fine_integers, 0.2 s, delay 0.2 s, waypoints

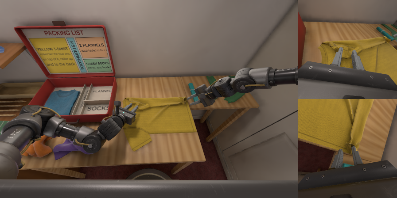R 554 -252 58, 24 49 -84, 69 52 51, 28. L 506 90 67, 83 -38 -42, -41 -91 0, 28. Base. Head 0 52. Camera 125 0 625, 62 0 -79, 0 -100 0
55449,-25200,5837,12398,27217,8963,2757,50560,8951,6724,24107,-5258,15508,2833,0,0,0,21,9065

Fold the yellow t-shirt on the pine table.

54239,-26693,8056,13418,27171,8320,3057,49695,9773,8527,24174,-5578,15071,2833,112,1,-4,23,9063
